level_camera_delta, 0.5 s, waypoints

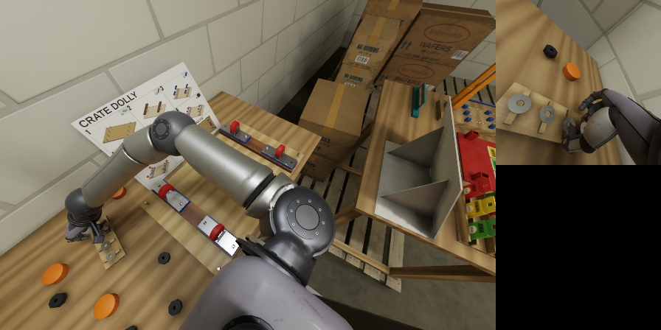R -477 563 98, 0 100 0, -93 0 -36, 20, tips 13 17 90, 14 62 91, 5 37 62, -8 34 56. Base. Head -54 57. Camera 596, 0 84 54, 100 0 0

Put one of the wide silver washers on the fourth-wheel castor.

R500500507500523500499t500500500i500500500m500500500r500500499 B500500500 E501500
